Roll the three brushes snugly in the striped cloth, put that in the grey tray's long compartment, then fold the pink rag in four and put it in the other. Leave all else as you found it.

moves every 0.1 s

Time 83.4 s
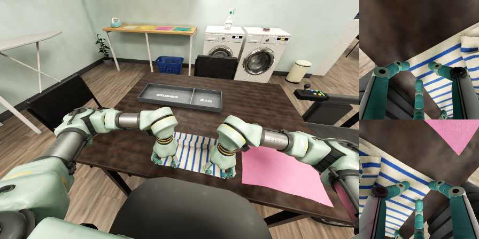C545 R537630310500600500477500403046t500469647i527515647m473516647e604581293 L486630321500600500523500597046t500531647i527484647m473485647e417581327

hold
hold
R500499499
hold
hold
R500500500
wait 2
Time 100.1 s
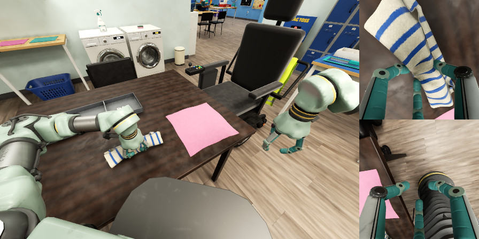C545 R586602320500600499479499402046t500469646i527515647m473515647e632555268 L448628335486596523450473582046t500539647i520482644m480483644e387574312

L501496500516500509500e523447527
L501496499515500509500e531436531
L498492500514500509500t500486497m503507499e536431529
L494484503510500507500t500487497i497507499m503507498e528437518
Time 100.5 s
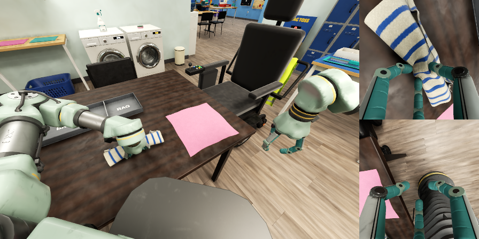C545 R586602320500600499479499402046t500469646i527515647m473515647e632555268 L449628335477589539454455576033t500528645i519488643m481488644e395556321

L491475507t500494499i495504499m505504499e511451504
L490468510503499502500t500495499
L491465511i496502499m504503499
L491464512502500501500t500496500i496502500m504502500
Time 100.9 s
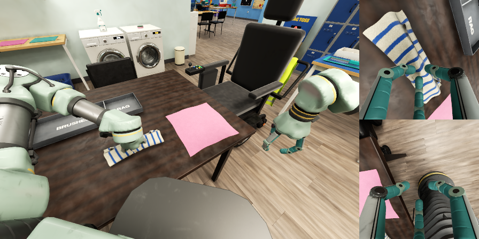C545 R586602320500600499479499402046t500469646i527515647m473515647e632555268 L446619338473586544455449573020t500521644i514492642m486492643e397542321

L493470511t500506503i507496504m494496504
L496480507t500502502i503498503m498499503
Lt500504502i505497503m495497503
Lt500498500i498501500m502501500
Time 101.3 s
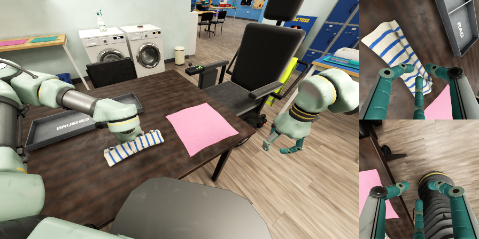C545 R586602320500600499479499402046t500469646i527515647m473515647e632555268 L444611341473585545456448573027t500524646i518490645m483490646e394537318

Lt500499501i502499501m497498501
Lt500502501i505497501m494497501
L500500498498500499500t500511501i512493501m487493501
L501502498495500497500t500519500i518490500m482490500
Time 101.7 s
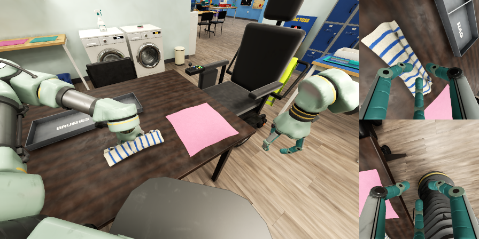C545 R586602320500600499479499402046t500469646i527515647m473515647e632555268 L444611341473585545456448573037t500527647i523487647m477487647e394537318

L501504497492500495500t500524500i522488500m478487500
L502505497491500494500t500526500i524486500m476486500
L501505497491500494500t500520500i519489500m481489500
L502505497491500494500t500511499
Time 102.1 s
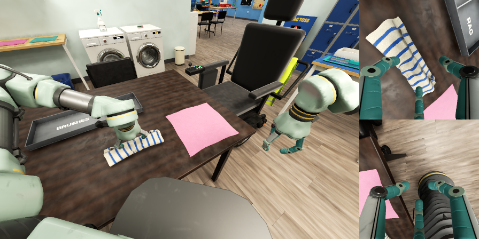C545 R586602320500600499479499402046t500469646i527515647m473515647e632555268 L445613340478590536453457577098t500558647i549472647m451472647e391540316

L502504497491500494500
L502504497491500494500
L501505497490500494500
L501505497490500494500
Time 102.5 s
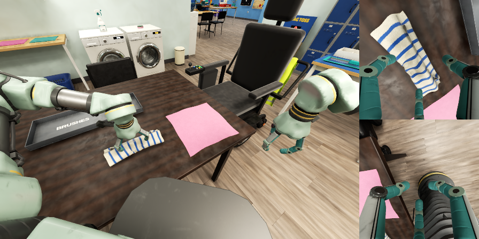C545 R586602320500600499479499402046t500469646i527515647m473515647e632555268 L446615340484595527451468581108t500562646i554469647m446469647e388542314

L501505497490500494500
L502505497491500494500
L502505497491500494500
L502505497491500494500
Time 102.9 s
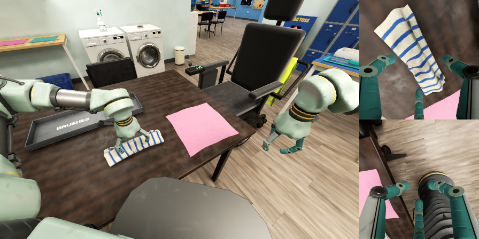C545 R586602320500600499479499402046t500469646i527515647m473515647e632555268 L446617338490598516449481584108t500562646i554469647m446469647e386544312

L502504497491500494500
L502505497491500494500
L502505497491500494500
L502504497491500494500
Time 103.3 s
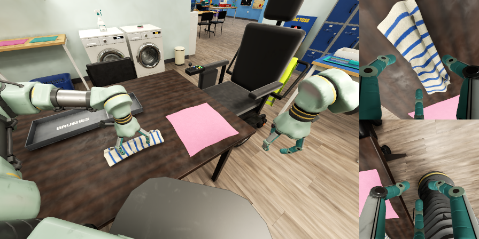C545 R586602320500600499479499402046t500469646i527515647m473515647e632555268 L447619338496600506448493585108t500562646i554469647m446469647e384547311

L501503497
L501501498496500497500
hold
L500499499
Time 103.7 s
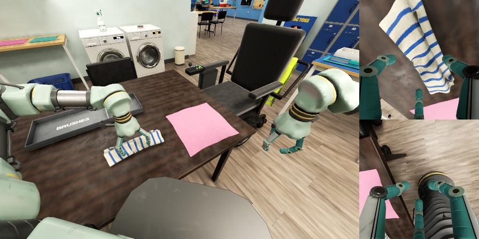C545 R586602320500600499479499402046t500469646i527515647m473515647e632555268 L448620337500600500448500586108t500562646i554469647m446469647e383548311

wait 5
L499499499
hold
hold
L500499499
hold
hold
L500506499501500501500
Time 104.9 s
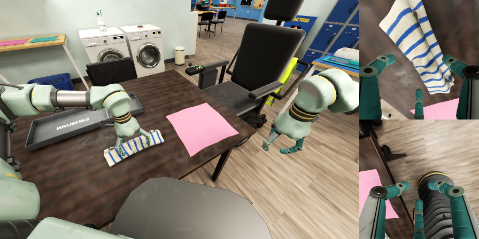C545 R586602320500600499479499402046t500469646i527515647m473515647e632555268 L448620337501600500448500586108t500562646i554469647m446469647e383548310

L500513499
L500519499502500502500
L501521499502500502500
L501520499503500502500
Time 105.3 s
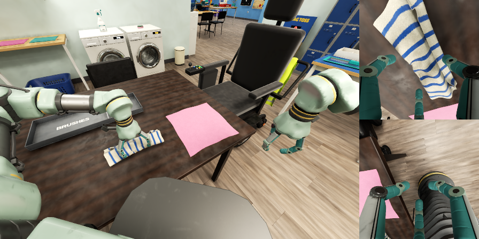C545 R586602320500600499479499402046t500469646i527515647m473515647e632555268 L448626337499600502448498585108t500562646i554469647m446469647e384550312

L501518498
L500512498
hold
hold
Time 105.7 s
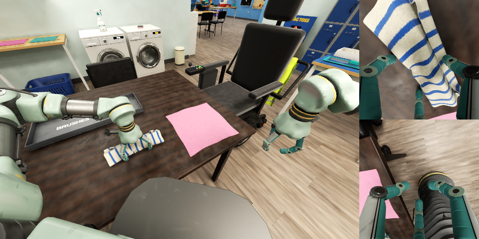C545 R586602320500600499479499402046t500469646i527515647m473515647e632555268 L448631337498600503448496586108t500562646i554469647m446469647e385553312

hold
Lt500492500i497502500m502501500
L500499500t500484500i490506500m509505500
Lt500487500i490506500
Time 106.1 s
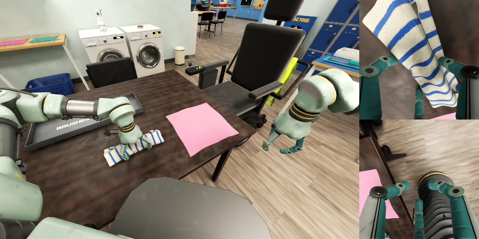C545 R586602320500600499479499402046t500469646i527515647m473515647e632555268 L448631337498600504448496585092t500550647i548473647m451472647e385553312

Lt500494500i490506500m509505500
Li490506500m510506500
L500499499t500498500i490506500m510506500
Lt500492500i489506500m510506500
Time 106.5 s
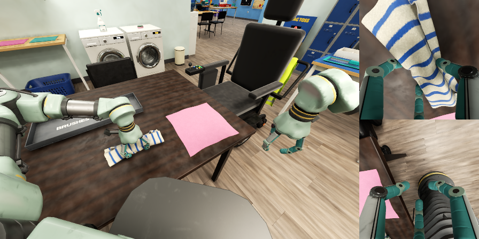C545 R586602320500600499479499402046t500469646i527515647m473515647e632555268 L448631337498600504448496585072t500547647i536479647m462478647e385553312

Lt500488500i489506500m511506500
Lt500488500i489506500m511506500
Lt500500499i489507500m511507500
Lt500501499i490508499m511509499
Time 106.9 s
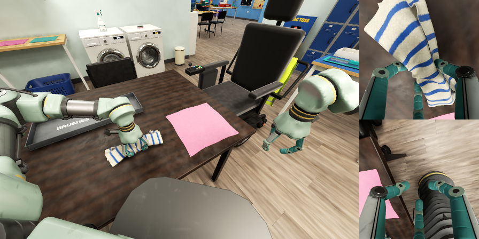C545 R586602320500600499479499402046t500469646i527515647m473515647e632555268 L448631337498600504448496585057t500545647i526482648m473482648e385553312

Lt500493499i496506498m504505498
Lt500486498i494506496m505505496
Lt500483497i492508495m507507495
hold
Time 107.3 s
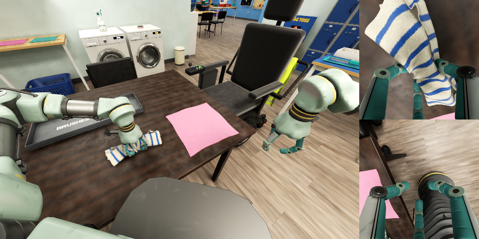C545 R586602320500600499479499402046t500469646i527515647m473515647e632555268 L448631337498600504448496585051t500544647i521482646m478483645e385553312

hold
Li495509497
hold
L499499500
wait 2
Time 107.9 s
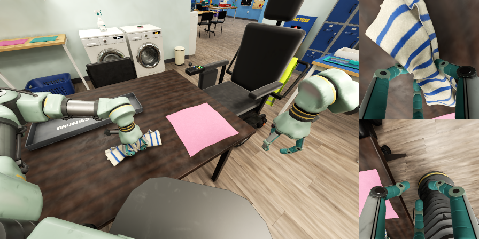C545 R586602320500600499479499402046t500469646i527515647m473515647e632555268 L448631337498600504448496586050t500544647i520482645m479483645e385553312

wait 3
L500499500
hold
L499499500
hold
L499499500
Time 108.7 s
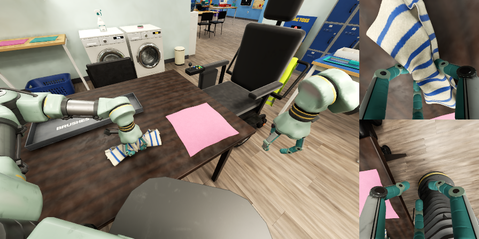C545 R586602320500600499479499402046t500469646i527515647m473515647e632555268 L447631337498600504448496585049t500544647i520482645m479483645e385553312

Li496509497
hold
hold
L499500500
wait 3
L500499500t500486498
hold
L499499500
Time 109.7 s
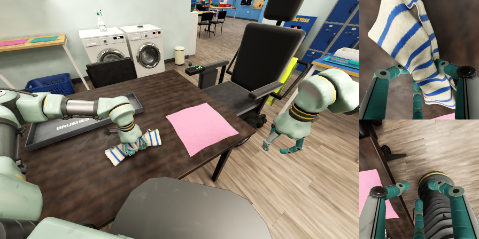C545 R586602320500600499479499402046t500469646i527515647m473515647e632555268 L447631338498600504448496585049t500544647i519482645m480483645e385553312

hold
L499500500
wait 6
L500499499500500500500
hold
hold
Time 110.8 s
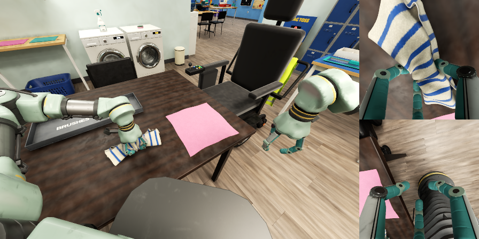C545 R586602320500600499479499402046t500469646i527515647m473515647e632555268 L447631338498600504448495585049t500544647i519482645m480483644e385553312

hold
hold
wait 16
L500493500
L499487500501500501500e501489501
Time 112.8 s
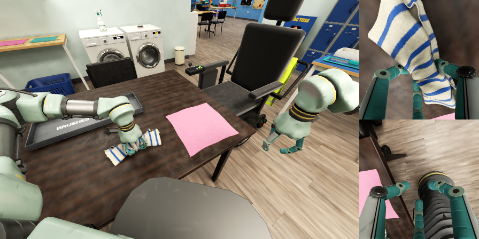C545 R586602320500600499479499402046t500469646i527515647m473515647e632555268 L447631338498600504448495585049t500544647i519482645m480483644e385553312

L499481500e500487500
L499479500502500501500
L499478501504500503500t500487498
L498477503507500504500
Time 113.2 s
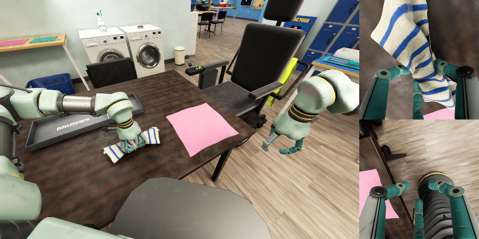C545 R586603320500600499479499402046t500469646i527515647m473515647e632555268 L447625339496600506448493585046t500543647i518483644m481484644e384550312

L497476505511500507500
L496475506514500508500
L496475507515500509500i497508498
L495475507516500510500t500486497
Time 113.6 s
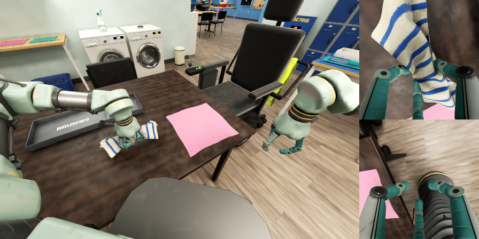C545 R586603320500600499479499402046t500469646i527515647m473515647e632555268 L445618341489597519450478583046t500543647i518483644m481484644e386545312

L495476508516500510500
L495476508516500510500
L495477507515500509500
L496480506513500508500
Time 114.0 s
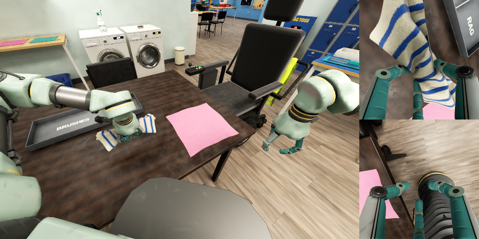C545 R586603320500600499479499402046t500469646i527515647m473515647e632555268 L443611344478591536453458578046t500542647i518483644m481483644e389539314

L497486504509500506500
L499492501505500503500t500491499i496506499m504505499
L499497500t500495499i496503499m505503499
Lt500502502i504497504m496497504
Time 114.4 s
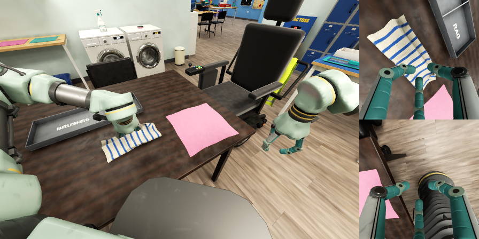C545 R586603320500600499479499402046t500469646i527515647m473515647e632555268 L443607346474587543455450574025t500527644i514492643m485491643e391536315

Lt500500502m495497504
Li505497503m496498503
Lt500497501
Lt500496500
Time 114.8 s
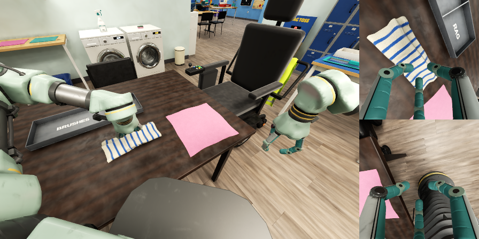C545 R586603320500600499479499402046t500469646i527515647m473515647e632555268 L442607346474587543455450574032t500527646i519489646m480488646e390536315

Lt500499500
Lt500498499i497502499m504502499
L498500502t500505500i503499500m498499500
L496502506499500499500t500519502i517490502m483490502
L494504509498500498500t500530501i529483501m471483501
